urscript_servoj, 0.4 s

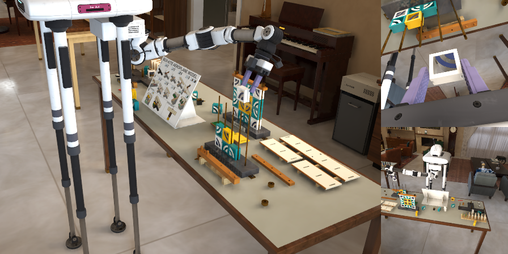R joints 41 107 94 39 49 103 -86, 464 -598 355, -44 0 -90, -2 -100 1, 53. Torso joints 681. Base. Camera -474 -1792 883, 45 79 -43, 87 -49 2
servoj([0.7218, 1.8648, 1.6471, 0.6883, 0.8586, 1.7984, -1.4966])
rq_move(131)
set_torso([0.681])
set_base([0.000, 0.000, 0.0000])

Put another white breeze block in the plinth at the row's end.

servoj([0.8561, 1.8222, 1.6804, 0.4731, 0.8971, 1.8282, -1.4236])
rq_move(154)
